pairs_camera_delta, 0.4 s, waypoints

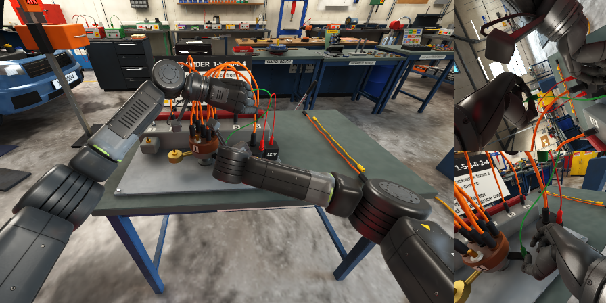R -2 14 636, -43 21 88, 79 -39 48, 10, tips 18 29 106, 18 63 108, 7 44 70, -10 41 61, -22 40 55. L 60 -129 534, 60 -12 79, -76 -38 52, 1, tips 19 -35 106, 19 -56 108, 7 -45 63, -10 -43 56, -22 -42 51. Base. Head 0 30. Camera 498, 0 -80 -60

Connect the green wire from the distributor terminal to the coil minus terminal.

R: position x=+93 y=+42 z=-107 rotation rx=-1.6 ry=-0.3 rz=+0.3 grip=+1 thumb thumb_x=+0 thumb_y=+0 thumb_z=+0 index index_x=-1 index_y=+3 index_z=+0 middle middle_x=+0 middle_y=+0 middle_z=+5 ring ring_x=+0 ring_y=-1 ring_z=+5 little little_x=+1 little_y=-1 little_z=+5 | L: position x=+11 y=+61 z=+56 rotation rx=+0.4 ry=-0.3 rz=+0.3 grip=-1 thumb thumb_x=+1 thumb_y=-5 thumb_z=-2 index index_x=+1 index_y=+4 index_z=-2 middle middle_x=+0 middle_y=+0 middle_z=+0 ring ring_x=+0 ring_y=+0 ring_z=+0 little little_x=+1 little_y=+1 little_z=+1 | base forward=+0 left=+0 turn_left=+0.0 | head pan=-0.1 tilt=+0.1
